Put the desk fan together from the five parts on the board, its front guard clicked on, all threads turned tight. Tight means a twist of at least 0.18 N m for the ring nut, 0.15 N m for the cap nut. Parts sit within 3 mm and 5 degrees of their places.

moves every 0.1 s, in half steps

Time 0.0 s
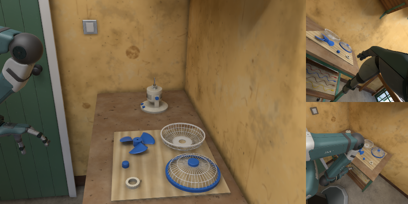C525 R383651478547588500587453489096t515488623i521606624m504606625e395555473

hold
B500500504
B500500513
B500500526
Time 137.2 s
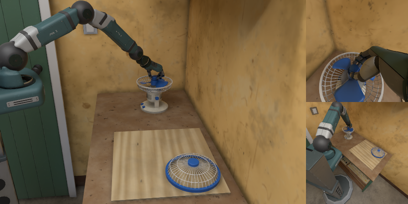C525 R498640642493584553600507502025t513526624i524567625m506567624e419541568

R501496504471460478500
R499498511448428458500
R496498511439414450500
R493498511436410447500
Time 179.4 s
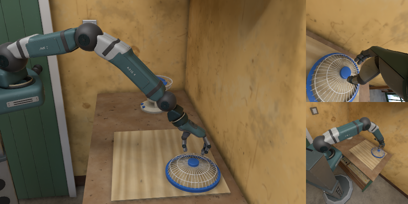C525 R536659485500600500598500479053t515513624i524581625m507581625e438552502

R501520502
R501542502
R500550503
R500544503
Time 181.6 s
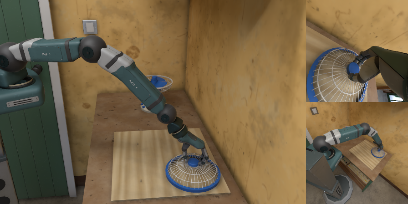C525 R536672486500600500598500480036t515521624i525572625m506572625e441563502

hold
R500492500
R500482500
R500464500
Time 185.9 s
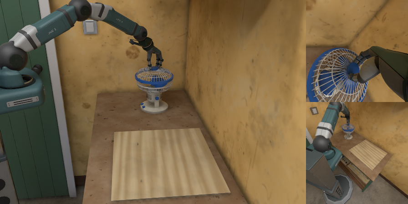C525 R497625643500600500576500565036t515521624i524572625m507572625e416538569

R503508497
R503514497
R502516499
R500518500
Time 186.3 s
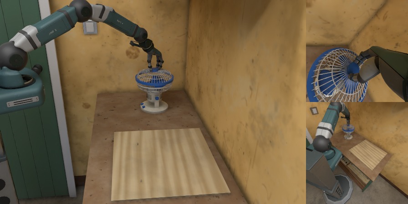C525 R497628643500600500576500565036t515521624i524572625m507572625e417539569

R500518500
R500518500
R500518500
R499514498
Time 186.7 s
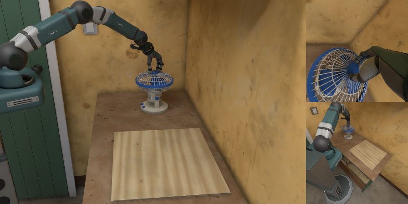C525 R497632643500600500576500565036t515521624i524572625m507572625e418541570

R499510498
hold
hold
hold
R500504500
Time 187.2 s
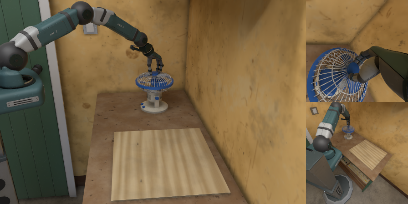C525 R498633643500600500576500565036t515521624i524572625m507572625e418541570

R500510500
R499516498
R499524498
R499530498
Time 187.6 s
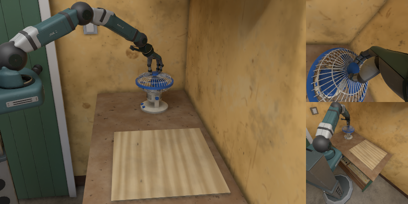C525 R498633643501600501576499565036t515521624i524572625m507572625e418542570

R499538498498500501500i498486496m499486495
R499542498
R499544498
hold
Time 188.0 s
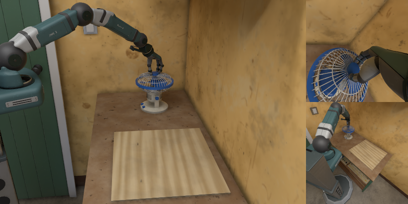C525 R498634643500600500576499565036t514521624i524572625m506572625e418543570

hold
R500532497
R500520497
R500508497
R500498497
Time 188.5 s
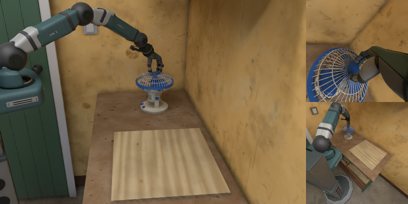C525 R498634643500600500576500565036t514521624i524572625m506572625e418542570

R499494498
R499492498
R499490498
hold
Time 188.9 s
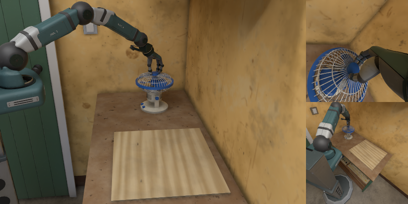C525 R497633643500600500576501565036t515521624i524573625m506572625e418542570

R499490498
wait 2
Rt501514497i499492499m500492498
R500492500t500499500i500499500m500499500
Rt500498500i500502500m500502500
R500494500t500496500i500504500m500504500
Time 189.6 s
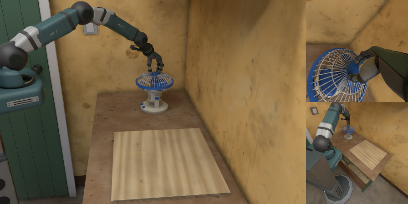C525 R498633643500600500576500565040t515519624i524574625m506574626e418541570

R499498498t500493500i500507500m500507500
Rt500496500i500504500m500503500
R502488499t500487500i500513500m500513500
R500470500i500510500m500510500
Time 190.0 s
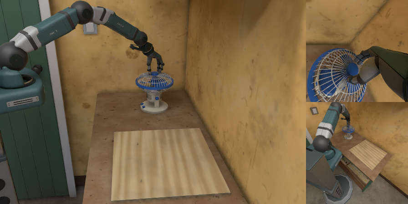C525 R498631643500600500576500565059t515510625i524585626m506584626e417541570

R497452497
R492446494
R479448481
R463456466
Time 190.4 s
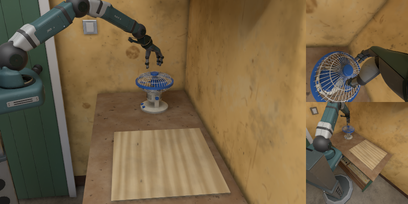C525 R495621640500600500576500565070t515504624i524589626m506589626e415533567

R444466450
R432476439
R427484433
R427486433
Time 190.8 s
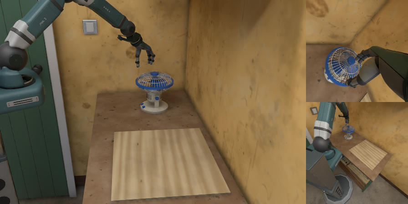C525 R481616628501600500576499565070t515504624i524589626m506589626e406518559

R439488444
R456492461
R477496480
hold
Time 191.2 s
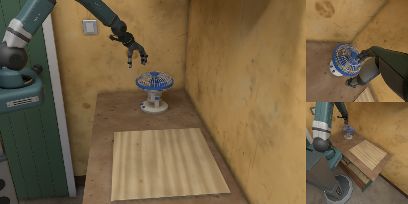C525 R473614621500600500576500565070t515504624i524589626m506589626e399509554

hold
hold
hold
hold
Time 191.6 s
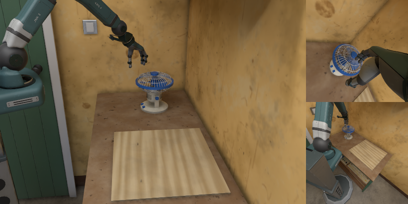C525 R473614621500600500576500565070t515504624i524589626m506589626e399509554

hold
hold
hold
hold
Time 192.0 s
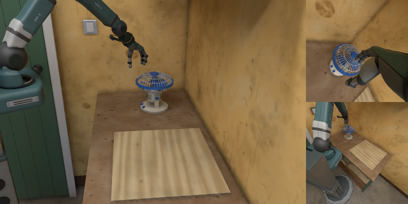C525 R473614621500600500576500565070t515504624i524589626m506589626e399510554

done
